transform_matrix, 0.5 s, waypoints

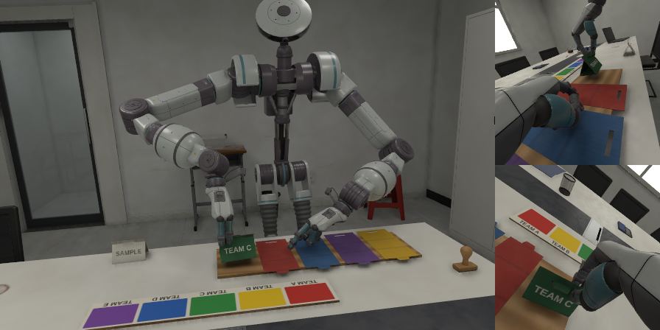R 546 -358 106, -12 0 -99, 99 -6 -12, 2, tips 21 45 153, 30 66 154, 6 68 154. L 500 -66 15, -14 -39 -91, -58 77 -24, 0, tips 44 -96 117, 40 -136 150, 7 -50 81. Base. Camera 1549 -427 564, -97 15 -21, 16 99 -6
right matrix: 0.056 0.991 -0.121 0.546 0.998 -0.056 0.003 -0.358 -0.003 -0.121 -0.993 0.106; gripper: 0.002; thumb: 0.021 0.045 0.153; index: 0.030 0.066 0.154; middle: 0.006 0.068 0.154
left matrix: -0.800 -0.583 -0.142 0.500 -0.495 0.775 -0.393 -0.066 0.339 -0.244 -0.909 0.015; gripper: 0.000; thumb: 0.044 -0.096 0.117; index: 0.040 -0.136 0.150; middle: 0.007 -0.050 0.081
base: 0.000 0.000 0.000

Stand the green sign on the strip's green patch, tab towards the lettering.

right matrix: 0.111 0.988 -0.107 0.711 0.994 -0.110 0.013 -0.436 0.001 -0.108 -0.994 0.115; gripper: 0.000; thumb: 0.022 0.048 0.152; index: 0.030 0.064 0.154
left matrix: -0.800 -0.583 -0.142 0.501 -0.495 0.775 -0.393 -0.066 0.339 -0.243 -0.909 0.014; gripper: 0.001; middle: 0.007 -0.050 0.080
